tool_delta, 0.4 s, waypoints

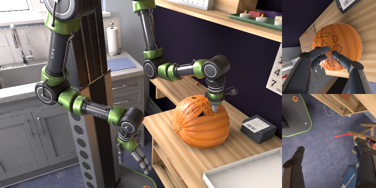R -37 712 601, 24 95 -20, 77 -31 -56, 126, tips 0 -75 146, 12 74 147, -12 74 147. L 325 532 802, 23 75 62, -3 64 -77, 8, tips 0 15 145, 12 -8 147, -12 -10 146. Base. Camera 778, 0 52 86, 100 1 0

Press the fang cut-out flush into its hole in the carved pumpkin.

R500500500i500500500m500500500 L458538497497491495492t500492497i500504498m500507497 B500500500
